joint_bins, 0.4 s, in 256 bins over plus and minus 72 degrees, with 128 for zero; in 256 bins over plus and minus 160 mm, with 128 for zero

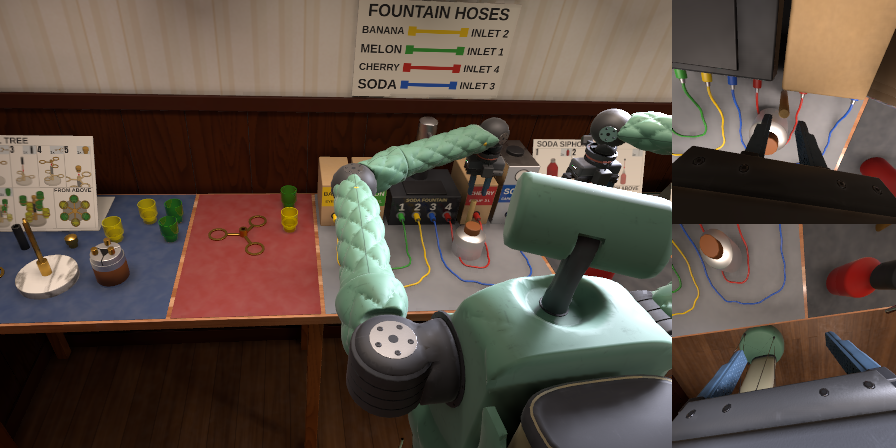R joints -4 120 17 132 120 -79 45, 510 -389 338, 0 0 -100, 0 -100 0, 110. L joints 89 -2 -85 70 -93 95 61, 811 -276 175, 0 0 -100, -19 -98 0, 34. Torso joints 664. Base. Camera -377 442 1020, 77 -17 -61, -17 -98 5

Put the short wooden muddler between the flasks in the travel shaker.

128 128 128 128 128 128 128 255 128 128 128 128 128 128 128 78 128 128 128 128
